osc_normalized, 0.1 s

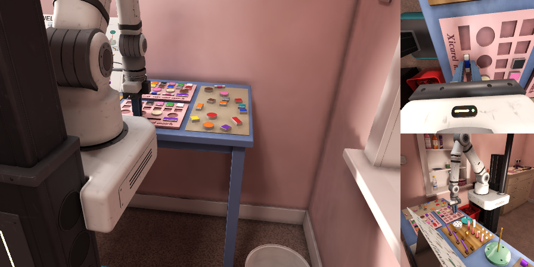R 390 25 803, -1 0 -100, 100 7 -1, 15. Base. Camera -483 -346 1229, 87 16 -47, 20 -98 2

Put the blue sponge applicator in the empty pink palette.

[0.000, 0.000, 0.031, 0.000, 0.000, 0.000, 0.52, 0.000, 0.000, 0.000]
